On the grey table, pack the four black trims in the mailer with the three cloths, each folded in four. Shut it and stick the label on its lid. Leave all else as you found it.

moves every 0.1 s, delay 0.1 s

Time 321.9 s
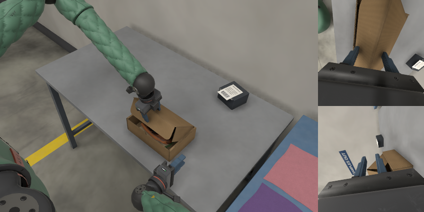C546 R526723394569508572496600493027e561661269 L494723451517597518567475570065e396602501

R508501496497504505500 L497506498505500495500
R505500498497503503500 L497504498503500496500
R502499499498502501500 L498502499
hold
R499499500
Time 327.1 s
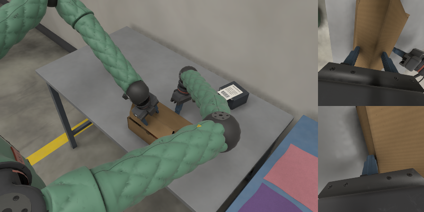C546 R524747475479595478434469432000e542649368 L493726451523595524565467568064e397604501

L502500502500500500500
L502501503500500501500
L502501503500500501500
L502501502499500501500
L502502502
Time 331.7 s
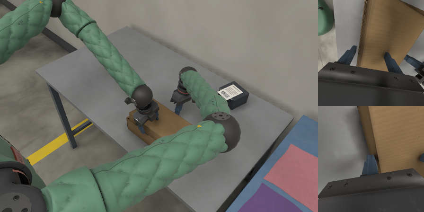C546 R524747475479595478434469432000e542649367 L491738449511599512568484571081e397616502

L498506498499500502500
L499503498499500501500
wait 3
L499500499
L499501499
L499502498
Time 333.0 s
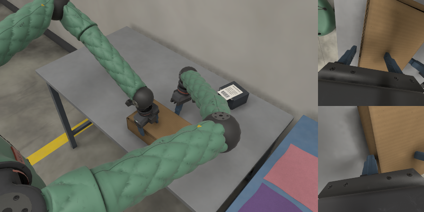C546 R524747475479595478434469432000e542649367 L491741448510599510569486571081e397619502

L499503499
L499503499
L499503499
L499503499
L499503499
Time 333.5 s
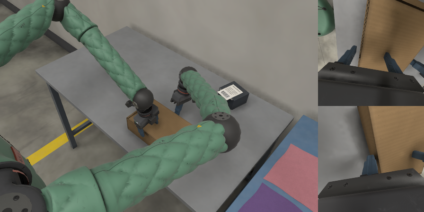C546 R524747475479595478434469432000e542649367 L491743448510599510569486571081e397620502

L499503499
L499503499
hold
L499503499
L499499499
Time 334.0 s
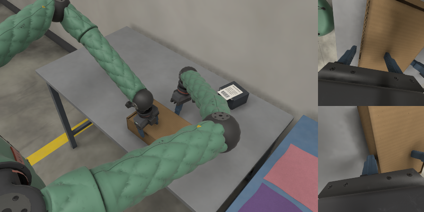C546 R524747475479595478434469432000e542650368 L491743448511599511569485571081e398620502

hold
hold
hold
hold
hold
R501495500 L499491499500500501495
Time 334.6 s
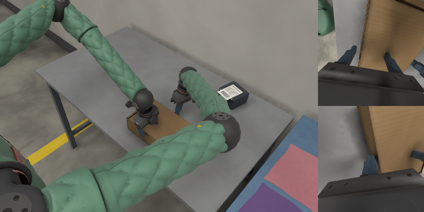C546 R524747475479595478434469432000e542649367 L491743448510599510569486571081e397620502

R503492502500500500508 L499481499500499501500
R505489503502500499500 L499473499500496500500
R507486503505499497510 L498469499499493500500e495487501
R509485499507499495500 L494471501498489501495
R510486495508499494503 L490477504498486501500
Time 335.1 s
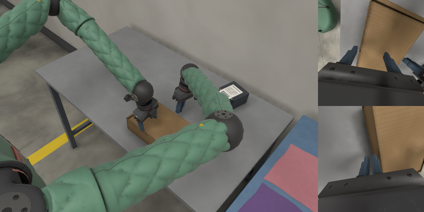C546 R527742476483597483433476429010e544645365 L489730449508599510561488579071e393612503

R513488492509499494500 L485482507498484501495
R514488491509498493503 L482484509497484501500
R513488491509499493500 L482485510497484501495e480498506
R512489492509499494503e508492487 L482485511498484501500e481497505
R512491492510498493500 L481485511498484501495e480498505
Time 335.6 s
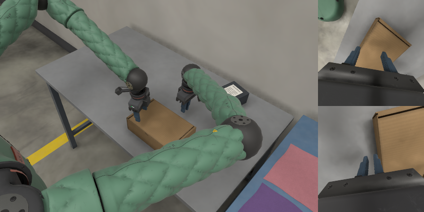C546 R534736472495600500433497425019e552638353 L480722455504600507534492594061e380609507

R511491494511498492503 L480486511497485502500e479499505
R511492494511498491500 L479487513497484502495e477500505
R510491496511498491500 L478487514498484501500e477500504
R510492496512499492500 L476488515498485501495
R509493496512498492504 L476489515498485501500
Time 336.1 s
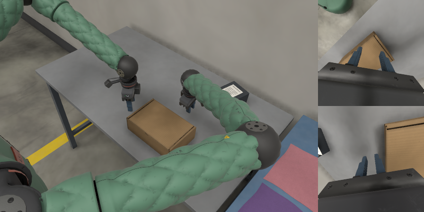C546 R540732471510598519437521425022e557633344 L470715462501600503507497600046e368606509

R507495496509498493500 L480491513498488501495
R505496497506499495500 L486493509499491501500
R503498498504500498500 L493497504499495501495
L498499500
R500499498500500500500
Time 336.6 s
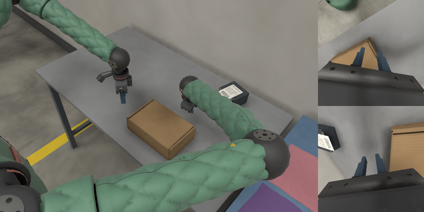C546 R543731470518593532441536428026e560632336 L462713467499600499490501600036e355606511

hold
hold
hold
R500498498 L501498498
L502498497
R501498498
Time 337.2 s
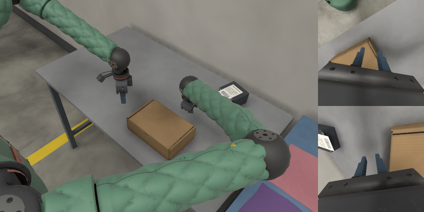C546 R543731469518593532441536428026e560632336 L462712467499600499490500600036e355606511

hold
hold
hold
B501500500
B504500500
B508500500
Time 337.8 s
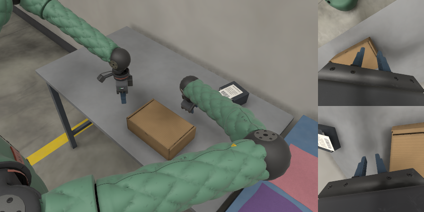C546 R543731470518593532441536428026e560632337 L462712467499600500490500600036e356606511

B512500500
B515500500
B518500500
B521500500
B523500500
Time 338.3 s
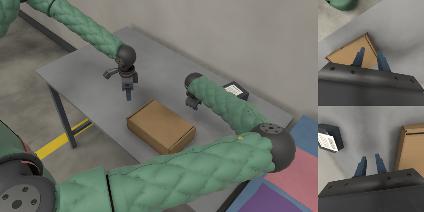C546 R550731476518593532441536428026e567632343 L469713474499600499490500600036e362606518

L499498498 B524500500
B525500500
B525500500
B523500500
B522500500
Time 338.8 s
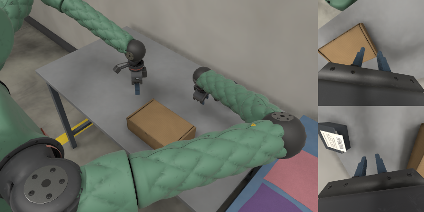C546 R559731486518593532441536428026e576632353 L478713483499600499490501600036e371606527

B519500500
B515500500
B512500500
B508500500
hold
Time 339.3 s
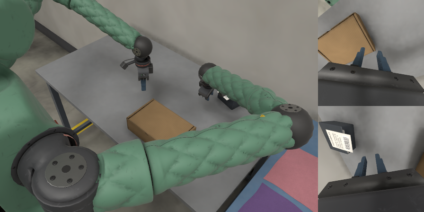C546 R565731491518593532441536428026e582632358 L484712489499600499490500600036e377606533

hold
hold
hold
R500500499
hold
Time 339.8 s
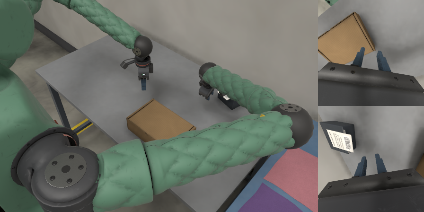C546 R565731491518593532441536428026e582632358 L484712489499600500490500600036e377606533

hold
hold
hold
R503500498503500498500
R507502499506499496500
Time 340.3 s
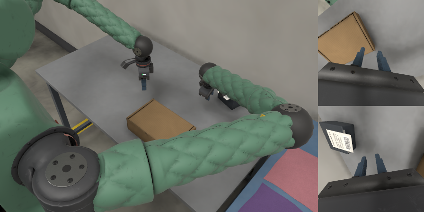C546 R565731491519592533442538428026e582632357 L484712489499600499490500600036e377606533

R511505499509498494500
R514506499511498491500
R514506500512498491500
R513505501513498491500
R513506501513498491500e500524491
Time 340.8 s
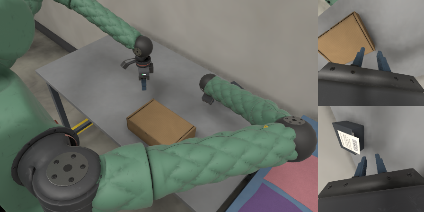C546 R573735492531580552452560436026e584640350 L484712489499600499490500600036e377606533

R512505501513498491500e499525492
R511506501513498491500e498529492
R510506502513498491500
R510505504513498490500
R510504504513499490500
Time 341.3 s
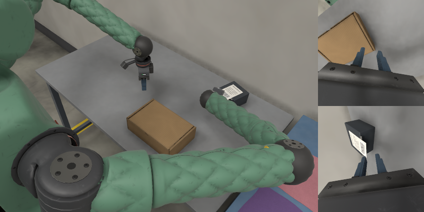C546 R579739494540559570466581451026e583654342 L484712489499600499490500600036e377606533

R510504504513498491500
R509504504513498491500
R508504505513498490500e489537497
R508504504513498490500
R506501504511498492500
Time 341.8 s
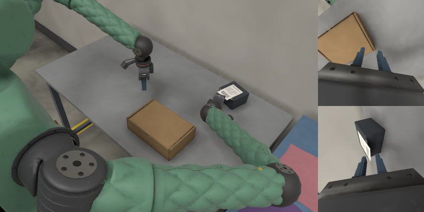C546 R584742497546533583483594472026e579673336 L484712489499600500490500600036e377606533

R503501502507499495500
R501499501504500497500
hold
hold
hold
hold
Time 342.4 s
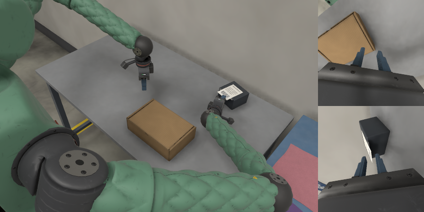C546 R585742498547525585488597478026e577679335 L484712489499600499490500600036e377606533

R500499499
hold
R500499500
R500499500
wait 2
R500499501501500500500
R501499503502500499496
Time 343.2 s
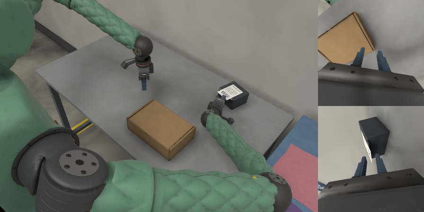C546 R586743498547525585488597478026e577679335 L484712489499600499490500600036e377606533

R502500506503500498500
R503500507504500498495
R504500508504500498497
R504499508504499498495
R504500508504499498500
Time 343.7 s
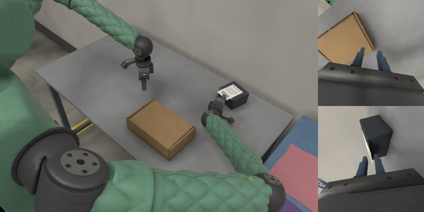C546 R587744502547518586491598484016e574685338 L484712489499600499490500600036e377606533

R504499507504500498500
R503499505504501498500
R502499504e493506512
R501498502501500499500e496502511
R500497500501500499497
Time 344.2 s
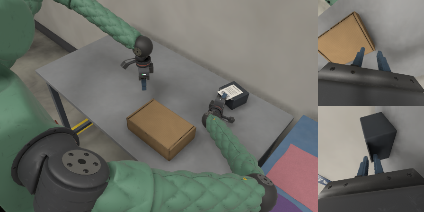C546 R589744506547512587494599490016e572688341 L484712489499600499490500600036e377606533

hold
hold
hold
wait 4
R499497499
hold
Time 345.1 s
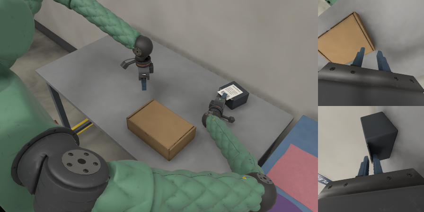C546 R589744506548511587495599490013e571688341 L484712489499600499490500600036e377606533

hold
hold
R500498499500500500496
hold
hold
R499498498500500500497
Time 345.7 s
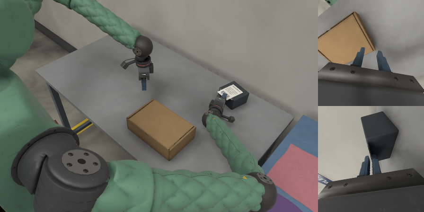C546 R589744506548511587495599490008e571688341 L484712489499600499490500600036e377606533

hold
R499499499500500500497
hold
hold
hold
